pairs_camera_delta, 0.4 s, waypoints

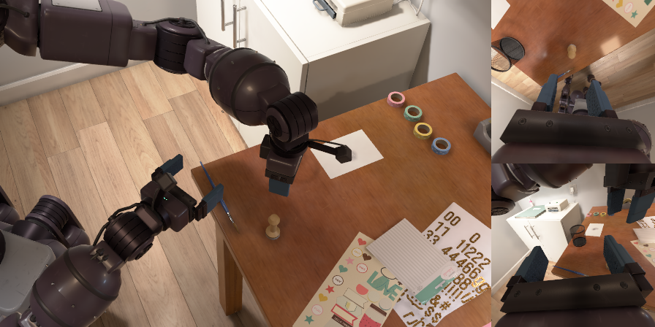R -93 29 1104, 64 -57 51, 76 53 -37, 94. L 73 25 1110, -3 60 80, -33 75 -57, 50. Camera 1135, 1 -60 -80

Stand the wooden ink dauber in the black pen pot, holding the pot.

R: position x=-3 y=+57 z=+79 | L: position x=-2 y=+57 z=+79 rotation rx=+0.0 ry=+0.1 rz=-0.1
